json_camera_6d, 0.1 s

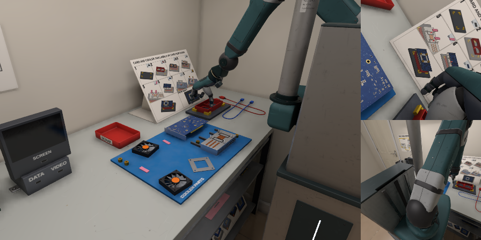R 97 -79 1085, 8 81 58, -88 -21 42, 56, tips 15 -1 124, 15 96 126, 6 44 75. Base. Camera 478, 2 -90 -43
{"arm": {"position": [0.097, -0.079, 1.085], "rotation": [-0.460, 0.546, -0.700, -0.885, -0.212, 0.415], "gripper": 0.056, "thumb": [0.015, -0.001, 0.124], "index": [0.015, 0.096, 0.126], "middle": [0.006, 0.044, 0.075]}, "base": [0.000, 0.000, 0.000]}

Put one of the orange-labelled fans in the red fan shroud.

{"arm": {"position": [0.097, -0.079, 1.085], "rotation": [-0.460, 0.546, -0.700, -0.884, -0.212, 0.416], "gripper": 0.054, "thumb": [0.015, -0.003, 0.124], "index": [0.015, 0.095, 0.125], "middle": [0.006, 0.044, 0.073]}, "base": [-0.010, 0.000, 0.000]}
